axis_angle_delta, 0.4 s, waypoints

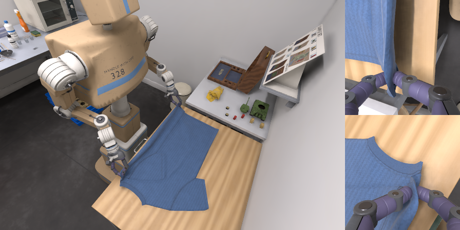R 284 -309 873, 53 -23 -81, -80 -45 -39, 1, tips 0 5 143, 0 22 146. L 261 312 861, 44 0 -90, -90 0 -44, 0, tips 0 -5 143, 0 -21 145. Base. Camera 616 -546 1795, -27 61 -75, 86 50 10

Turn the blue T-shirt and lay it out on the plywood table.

right position: -0.8 0.0 -0.8; rotation: 0.34 0.92 0.21 0.1; gripper: 0.0; thumb: 0.0 1.0 -0.6; index: 0.0 -2.0 -0.8
left position: -0.7 0.0 -0.8; rotation: -0.79 -0.62 -0.03 0.5; thumb: 0.0 -2.4 -1.8; index: 0.0 4.2 -2.4
base: 0.0 0.0 0.0
